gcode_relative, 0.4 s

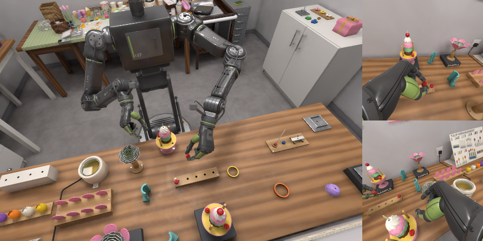R 490 -103 178, 48 51 -71, 73 -68 0, 18, tips 15 24 125, 15 71 126, 6 43 74, -10 40 66, -21 39 60. L 650 65 168, 5 -67 -74, -100 -7 0, 5, tips 15 -32 124, 16 -59 125, 6 -45 63, -10 -42 56, -22 -42 51. Base. Camera 973 -14 820, -61 11 -79, 25 97 -6

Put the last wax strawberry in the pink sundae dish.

T1 G91 G1 X0.0 Y0.0 Z0.0 A0.0 B0.0 C0.0 S18.0
T2 G91 G1 X-35.5 Y-6.6 Z2.2 A0.1 B-0.1 C-15.6 S0.0
